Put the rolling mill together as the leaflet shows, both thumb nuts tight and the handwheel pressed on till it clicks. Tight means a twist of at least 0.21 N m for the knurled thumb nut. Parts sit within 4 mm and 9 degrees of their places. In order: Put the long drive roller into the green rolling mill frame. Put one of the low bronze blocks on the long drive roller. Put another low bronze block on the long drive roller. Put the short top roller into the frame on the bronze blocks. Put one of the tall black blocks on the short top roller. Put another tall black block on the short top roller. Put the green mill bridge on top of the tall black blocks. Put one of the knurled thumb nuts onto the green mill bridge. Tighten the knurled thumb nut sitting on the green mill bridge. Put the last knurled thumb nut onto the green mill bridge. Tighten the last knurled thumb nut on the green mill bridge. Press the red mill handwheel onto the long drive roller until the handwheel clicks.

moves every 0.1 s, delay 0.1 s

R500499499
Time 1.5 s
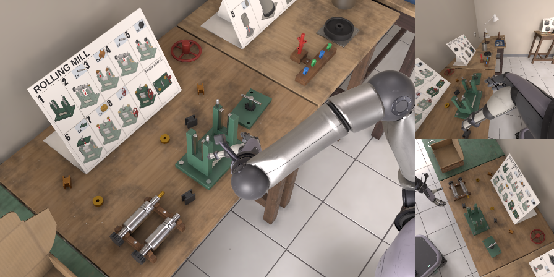C553 R511727415443563553575515564080t513490603i518589604m503590605r489590602e581669402

R499500499500499500500
R495501498500496498500
R487503498500490495500
R478506496500483491500
R469509494501476488500
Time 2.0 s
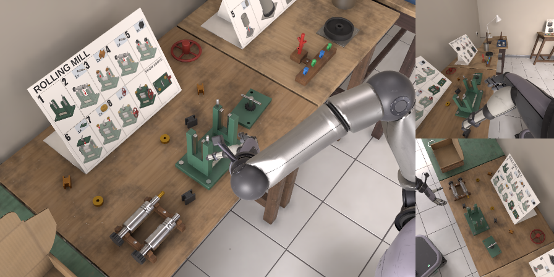C553 R510727415442564550572513568080t513490603i518589604m503590605r489590602e580670402

R461511492502469485500
R455513490504463482500e485511501
R452514488507459479500
R451515486512455477500
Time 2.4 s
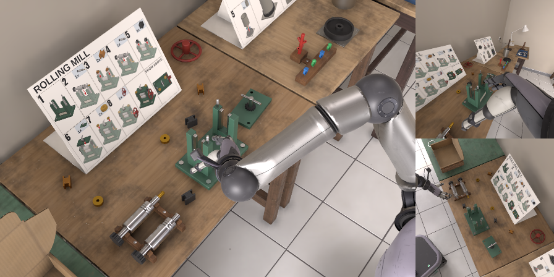C553 R497732412440574531546501589080t513490603i518589604m503590605r489590602e576673403

R452515484515453476500
R454515484519452477500
R457514484521454478500e483518504
R462514485523456480500e484519505
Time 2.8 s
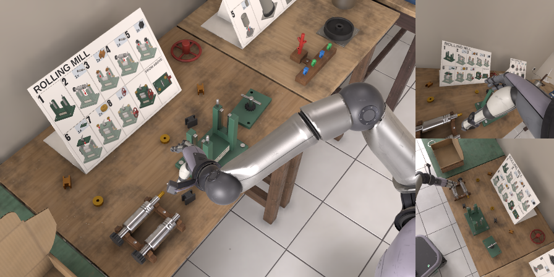C553 R480738405452586514489478597080t513490603i518589604m503590605r489590602e569679403

R467513486523460482500e486518504
R473511489523465485500e488515503
R478509490520471488500e490513502
R484507492517477491500e493510502
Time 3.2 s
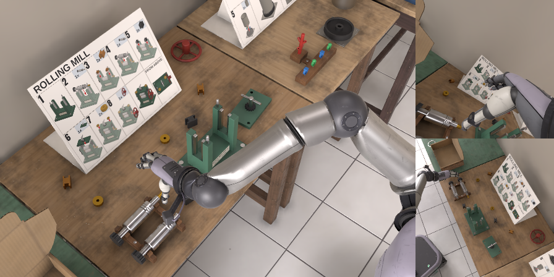C553 R468743401464592518439462570080t513490603i518589604m503590605r489590602e564685404

R490505494512484494500
R495502497
hold
R500499499501499500500
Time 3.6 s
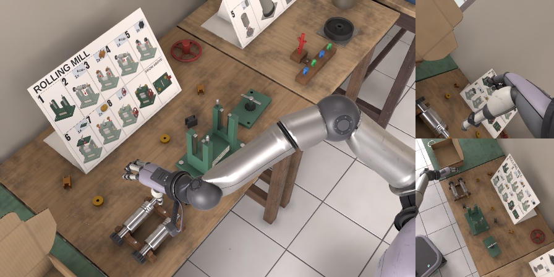C553 R463745399468591526422458547080t513490603i518589604m503590605r489590602e561688404

hold
hold
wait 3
R501498498
hold
